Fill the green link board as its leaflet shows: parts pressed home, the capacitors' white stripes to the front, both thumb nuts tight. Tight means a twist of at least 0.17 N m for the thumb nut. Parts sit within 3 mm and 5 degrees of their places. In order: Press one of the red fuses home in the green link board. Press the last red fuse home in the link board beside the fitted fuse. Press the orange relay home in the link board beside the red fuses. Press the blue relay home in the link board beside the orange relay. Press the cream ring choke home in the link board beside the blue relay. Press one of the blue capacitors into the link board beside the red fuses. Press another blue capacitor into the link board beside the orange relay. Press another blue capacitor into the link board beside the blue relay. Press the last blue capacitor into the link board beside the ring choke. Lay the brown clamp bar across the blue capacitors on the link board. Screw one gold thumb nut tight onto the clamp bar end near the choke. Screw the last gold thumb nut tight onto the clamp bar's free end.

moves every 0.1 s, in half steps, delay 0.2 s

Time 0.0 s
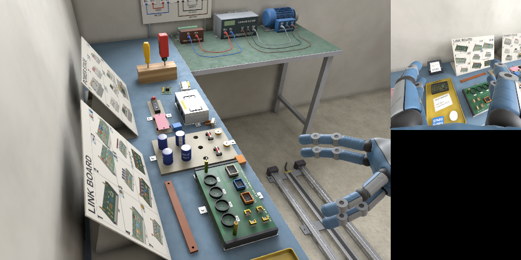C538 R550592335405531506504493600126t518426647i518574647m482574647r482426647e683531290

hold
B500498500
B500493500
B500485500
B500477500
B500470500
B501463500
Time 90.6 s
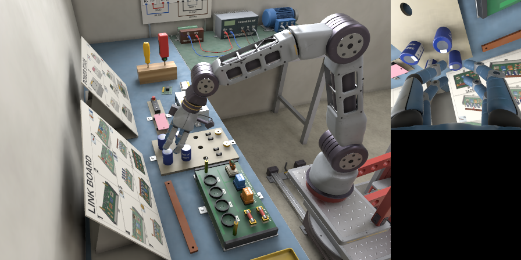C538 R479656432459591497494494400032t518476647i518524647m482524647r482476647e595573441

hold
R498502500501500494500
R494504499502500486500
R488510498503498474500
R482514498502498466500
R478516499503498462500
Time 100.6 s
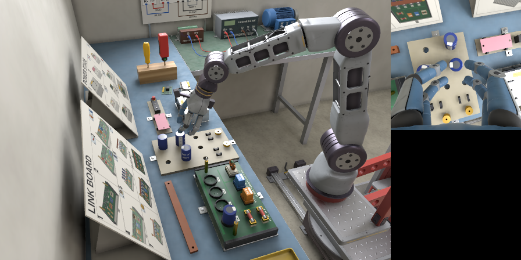C538 R489656455460591504490491599033t518476646i518524647m482525647r482476646e603570445

R498502500498500498500
R496504499499500492500
R490508501498500482500
R486510502498500471500
R482514502497500463500
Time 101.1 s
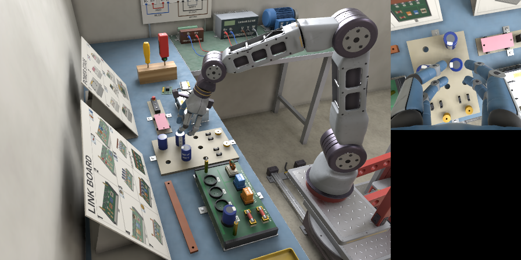C538 R488657455465594503489492599033t518476646i518524647m482525647r482476646e600571446

R480516501495500459500
R480520501497500463500
R486522502498500471500
R492526501498500482500
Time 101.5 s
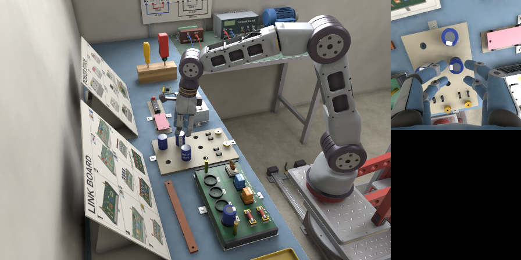C538 R485660456490600501488498599033t518476646i518524647m482525647r482476646e582578447

R496534499499500490500
R498530500
hold
R500504500
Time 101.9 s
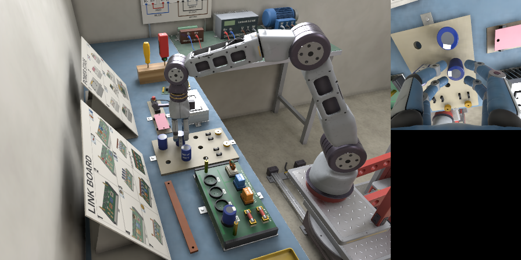C538 R484665456499600500488500599033t518476646i518524647m482525647r482476646e576581448

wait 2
Rt500501500i500498500m500498500r500501500
Rt500505500i500495500m500494500r500505500
Rt500508500i500495500r500508500
Rt500505500i500495500m500495500r500505500
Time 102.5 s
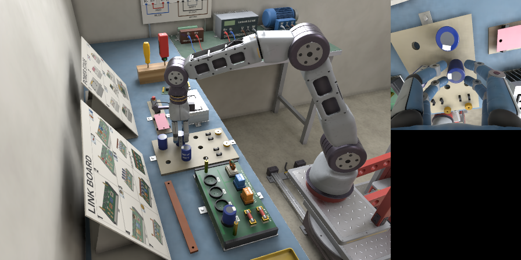C538 R484667456499600500488500599029t518477646i518522647m482523647r482477646e575581448

Rt500505500i500495500m500495500r500505500
Ri500495500m500495500r500504500
Rt500508497i500489496m500489496r500511496
Rt500518491i500474487m500474487r500526487
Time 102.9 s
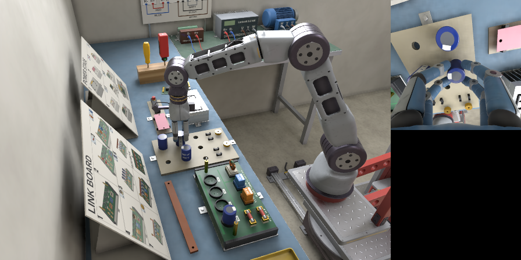C538 R484667456499600500488500599017t518484647i518517647m482517647r482484647e575581448

R500496500t500525486i500465479m500465479r500535479
R500480500t500523488i500467481m500468481r500532481
R501458496500498500500t499524487i500465479m500467479r500534479
R506434483500488500500i500465478m500466479
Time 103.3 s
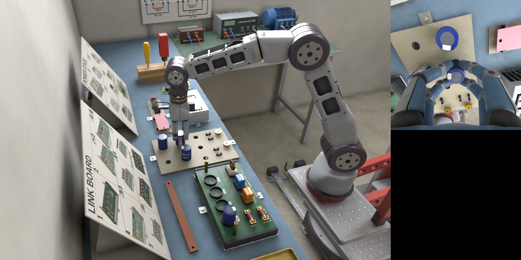C538 R484666456499600500488500599009t519488645i518513645m482512645r482488645e575581448

R515422466500476500500i500464477m500465478r500535478
R529428435500456500500
R543448407498438500500i500466479m500467479r500534479
R549464387498426500500
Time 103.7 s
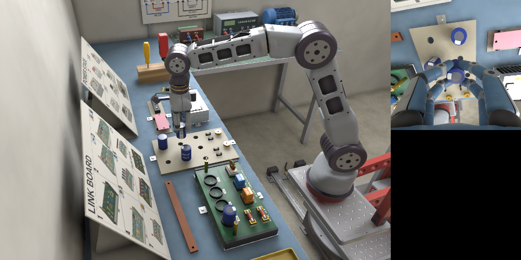C538 R486653451499600500477500597008t520489644i518513645m482512645r482488645e579579446

R552472384500422498500t499521488i500467480m500468480r500532480
R552476382500422498500
R552476382500422500500
R552474384498422500500
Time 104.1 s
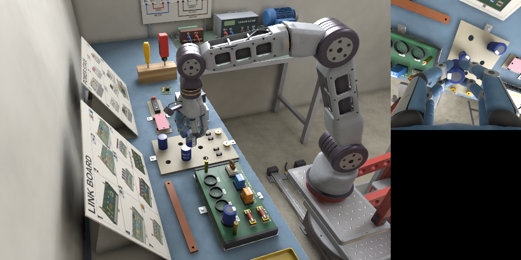C538 R497645426499600500427499568008t520489644i518513645m482511645r482488645e590574438

R552474382498422500500
R552474382500422498500
R552480384500422498500
R548498393500428498500
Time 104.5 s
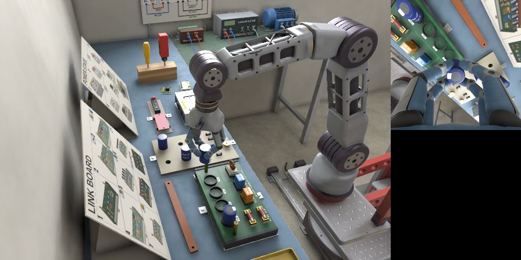C538 R507641405499600500403499526008t520489644i518513645m482511645r482488645e596573434

R543520407498436500500
R529552433498454500500
R517574462498474500500
R506574485
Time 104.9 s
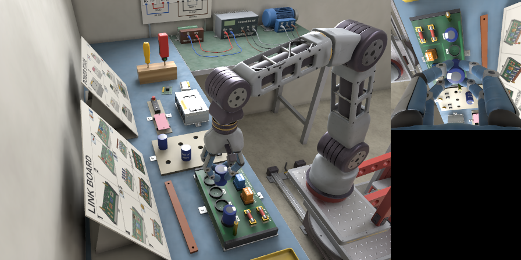C538 R516642384499600500403499478008t520489644i518513645m482511645r482488645e599573428

R503556494
R500532500500500500500
hold
hold
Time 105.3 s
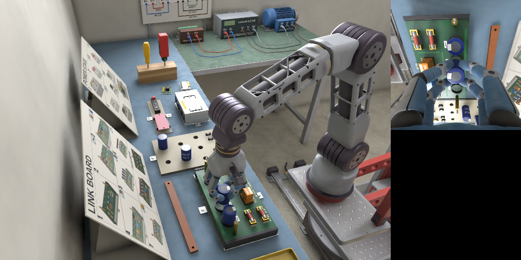C538 R517655381499600500404499471008t520489644i518513645m482511645r482488645e597573426

hold
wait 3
R498498500
hold
hold
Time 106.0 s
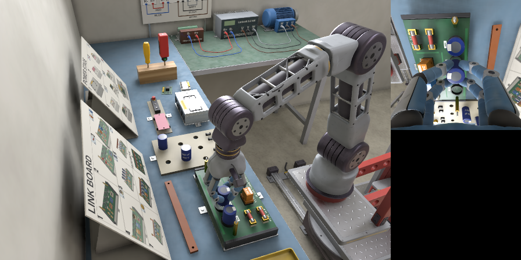C538 R517656381499600500404499471008t520489644i518513645m482511645r482488645e597573426

hold
R502504502498488500500
R502508502498478502500
R500514502500480502500
R500522500500488502500
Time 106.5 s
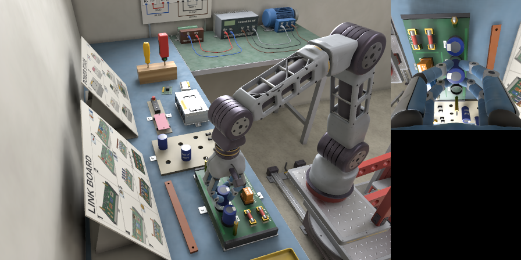C538 R517656381499600499406499466008t520489644i518513645m482511645r482488645e597573426

R500528500
R500528500
R500530500
R502534500
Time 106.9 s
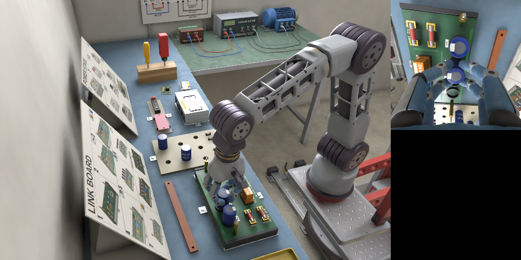C538 R517660381498600499409498459008t520489644i518513645m482511645r482488645e597574426

R502530500t498522488i500465479m500467479r500534479
R502524500t497523487i500463477m500466478r500536477
Rt497524486i500462475m500464476r500538475
hold
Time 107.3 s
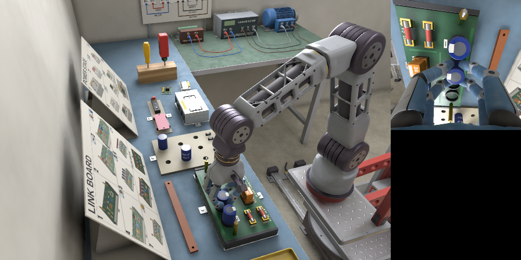C538 R517662381497600499409497459007t521490643i518513645m482511644r482488644e597574426

hold
R502510500r500537476
R502498500
R502496500t497522487i500463476m500465477
hold
Rt497521488i500465478m500467478r500535478
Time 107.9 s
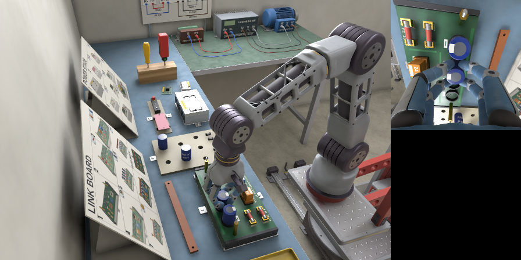C538 R517662381498600499409498459006t521491643i518513645m482511644r482488645e597574426

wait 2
Rt498518490i500469481m500471482r500531481
Rt499506497i500484492m500486493r500516492
Rt499491502i500504500m500506501r500496500
Rt499486503i500511502m500513502r500488502
Rt498485503i500512502m500515502r500487502
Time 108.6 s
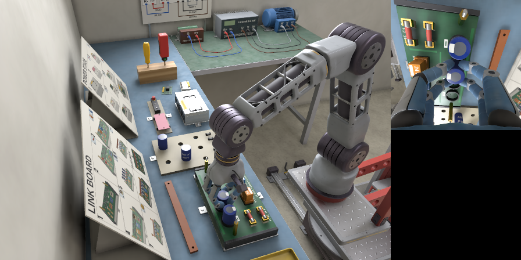C538 R517662381498600499409498459010t521488644i518514645m482512644r482487645e597574426

Rt498491502i500511502m500512502r500488502
Rt498498501i500504501m500504501r500496501
Rt499501500i500500501
Ri500498500m500498500r500502500
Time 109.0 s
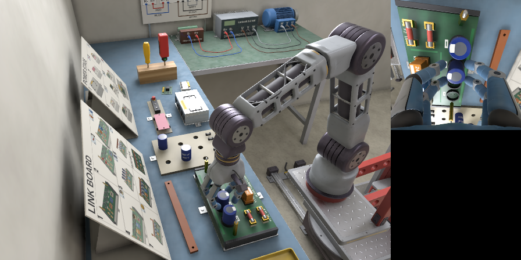C538 R517662381498600499409498459035t518475647i518526647m482526647r482474647e597574426

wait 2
R498476500
R496452503
R487434520500504502500
R474438543501510506500
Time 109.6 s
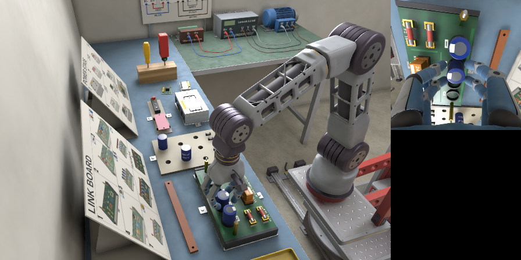C538 R517659381498600499409498459033t518476647i518524647m482524647r482476647e598573427

R456460575500518512500
R438488601500522518500
R428510618499524520500
R428516620497526520500
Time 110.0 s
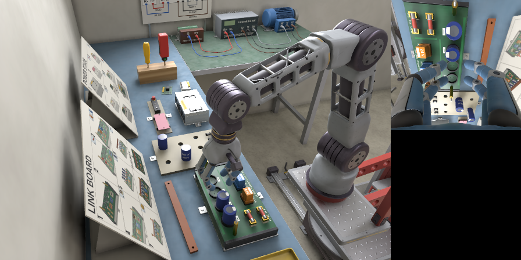C538 R512649389494600499406494465033t518476647i518524647m482524647r482476647e599572430

R427518622497528520500
R427516622497526522500
R425518621497526522500
R426518619495526522500
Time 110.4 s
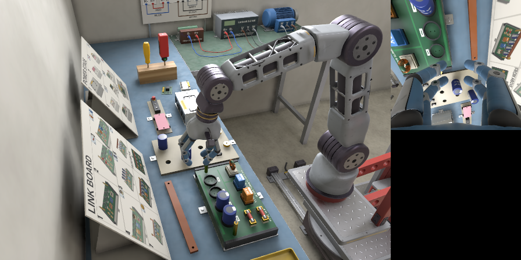C538 R497651413481598500403481483033t518476647i518524647m482524647r482476647e598572436

R428520618493526521500
R433516610493524521500
R446514588496518518500
R462510561496512512500
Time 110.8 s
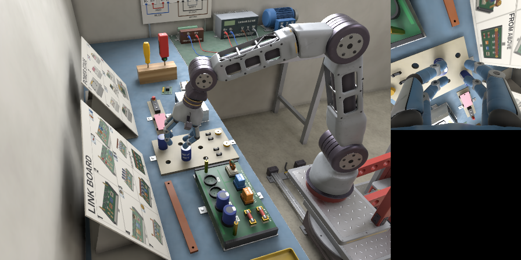C538 R480655440465594501406465503033t518476647i518524647m482524647r482476647e592574443

R480504532499506506500
hold
hold
hold
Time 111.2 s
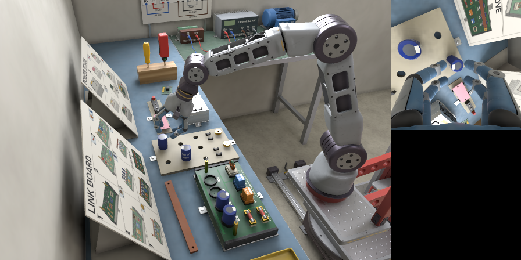C538 R473656451459591502409459511033t518476647i518524647m482524647r482476647e589575445

hold
hold
R498502500499500494500
R494506501500498486500
R486510500501496476500
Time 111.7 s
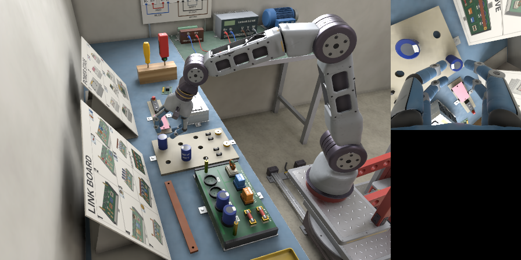C538 R473656451459591502409459511033t518476647i518524647m482524647r482476647e589575445

R482512500500494468500
R480516499499494462500
R480518501499494460500
R482520500501494466500
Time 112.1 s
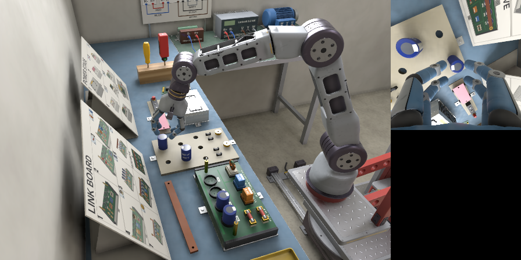C538 R472658451473596501404473509033t518476647i518524647m482524647r482476647e580579446

R488524500499496476500
R494528501500498486500
R498534502
R498524500
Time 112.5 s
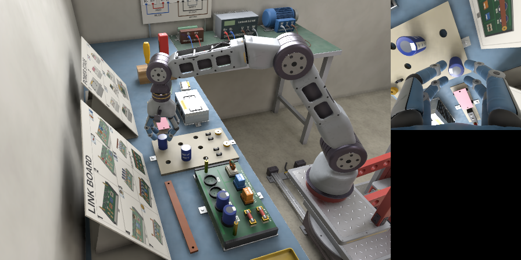C538 R469663451498600500400498505033t518476647i518524647m482524647r482476647e563590447

hold
hold
hold
Rt500504500i500496500m500496500r500504500
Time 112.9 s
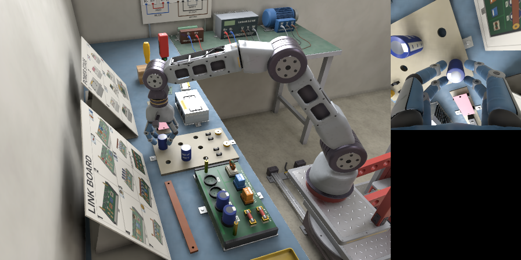C538 R468667451499600500400499505033t518476647i518524647m482524647r482476647e562590447

Rt500506500i500494500m500495500r500506500
Rt500506500i500494500m500495500r500506500
Rt500506500i500494500m500495500r500506500
Rt500505500i500495500m500495500r500505500
Rt500505498i500493498m500494498r500507498
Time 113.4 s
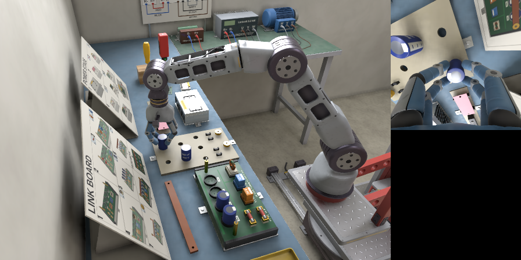C538 R468666451499600500400499505021t518482647i518518647m482519647r482482647e562590447

Rt500513494i500480491m500481492r500519491
Rt500518491i500473486m500474487r500526486
R500486498t500515493i500478489m500478490r500522489
R502464498m500480491r500521490
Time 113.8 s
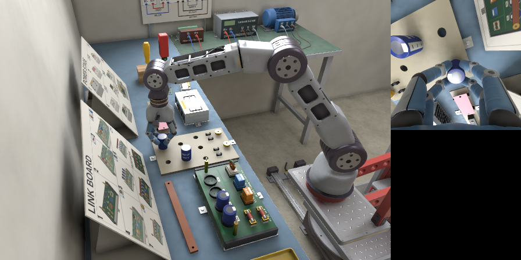C538 R468667451499600500400499505011t519487646i518514646m482514646r482486646e562590447

R510440489500498500500i500478490r500522490
R522426473500496500500m500480490
R542432443500492500500t499516492i500475487m500477488r500525487
R564456416500486500500t499519491i500472485m500474486r500528485
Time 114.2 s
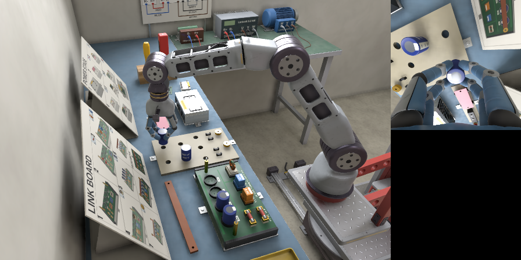C538 R471656449499600500400499503010t519487645i518513645m482513645r482487645e565588446

R580478396500482500500t499521490i500470483m500471484r500530483
R587490389500482498500t499520489i500469482m500471483
R588492387500482498500t499518490i500471484m500472485r500529484
R588494387498482500500t499516492i500473486m500475487r500527486
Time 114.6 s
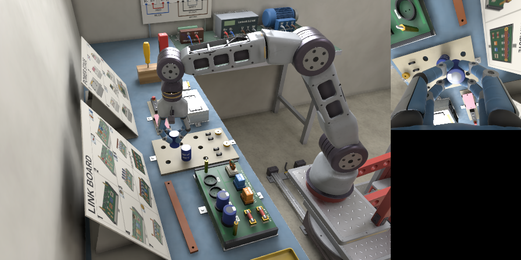C538 R485650430499600501400499492008t520489645i518513645m482512645r482487645e579579439

R587492389498482500500t499515492i500474486m500476487r500525486
R587494389500482498500i500475487m500477488r500525487
R578498397500484498500t498514493i500476487
R566506414498486500500
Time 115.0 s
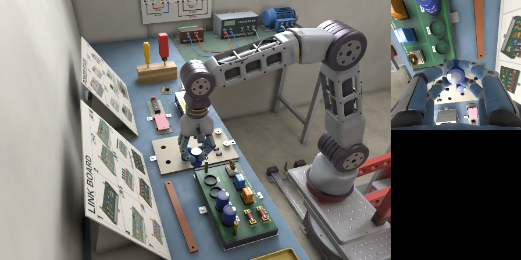C538 R503649407499600501402499480007t520489645i518513645m482512645r482487645e593574433

R546520440498490500500
R527538467t499512495i500479490m500481491r500521490
R510538487t499513493i500477488m500478489r500523488
R502522498t499509496i500483493m500485493r500517493
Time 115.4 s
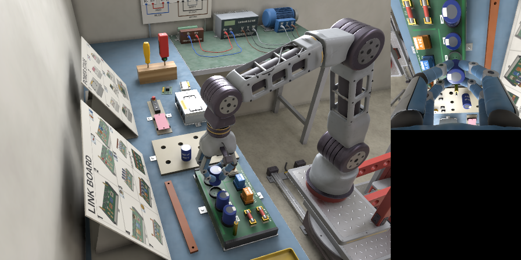C538 R513653393499600500404499473008t520489645i518513645m482512645r482487645e598573430

Ri500484493r500516493
hold
Rt498509496m500485494
R498500500500498500500
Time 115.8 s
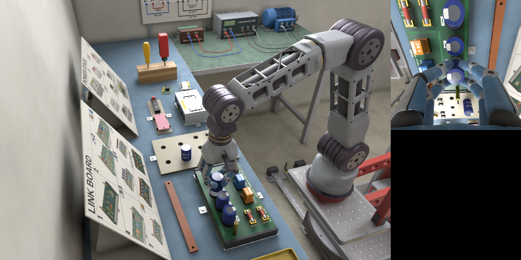C538 R514656393499600500404499473008t520489645i518513645m482513645r482487646e598573430

R498510498500492500500
R498522498502488498500t499508496i500485493m500486494r500515493
R498530498502490498500i500485494
R500532500
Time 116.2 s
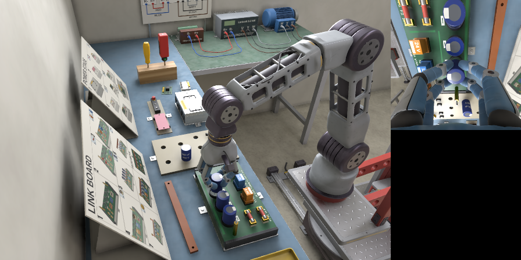C538 R513658393499600500405500469009t520488645i518513645m482513645r482487646e597573430

R500530500t499509496i500484493m500485493r500517493
R500532500t499511495i500481491m500482492r500520491
R500532500t499516492i500474486m500476487r500526486
Rt498520489i500469482m500471483r500532482
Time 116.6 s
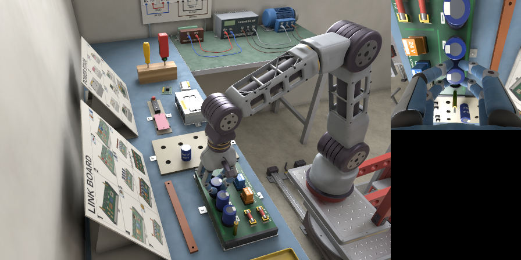C538 R513662393499600501406500467008t520489645i518512645m482512644r482487645e595573429

Rt498523487i500466479m500467480r500536478
Rt498524486i500463476m500465477r500539475
Rt498524486m500464477
R502514500
R502502500
R502494500
hold
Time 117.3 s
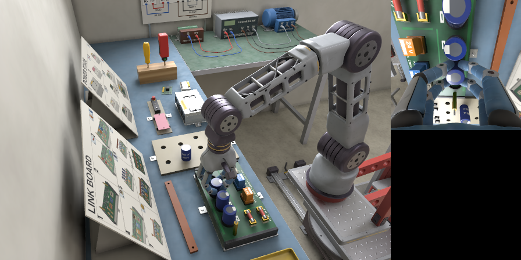C538 R513662393499600501406499466006t520490644i518512645m482512644r482487645e596574429

Rt498522487i500464476m500465478r500537476
Rt498521488i500465478m500467479r500536478
Ri500466479m500468480r500535479
Rt498520489i500467480m500468481r500534480
R500496498t499512494i500476487m500477488r500525487
Rt499498500i500495497m500496498r500505497
Rt499487502i500510501m500510502r500491501
Rt499486502i500513501m500513502r500489501
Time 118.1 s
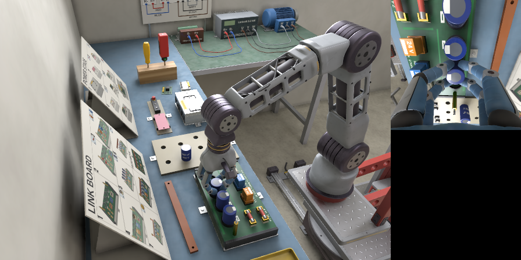C538 R513662393499600501406500466007t520489644i518512645m482512644r482486645e595574429

Rt498487502i500513502m500514502r500488502
Rt499495501i500506501m500507501r500493501
Rt499500500m500501500r500499500
Ri500499500r500501500
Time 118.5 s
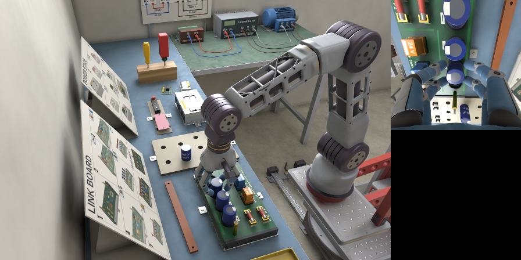C538 R513662393500600501406500467035t519474647i518525646m482525647r482475647e595574429

hold
Rr500501500
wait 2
R500480500
R499460504500500502500
R494440515499502506500
R488436531499504508500
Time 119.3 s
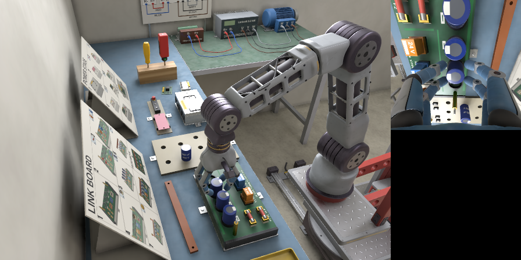C538 R513661393500600501406500467033t518476646i518524646m482524646r482476647e596573429

R476448559498508516500
R466470588497512524500
R460490608496514528500
R457502613496514530500
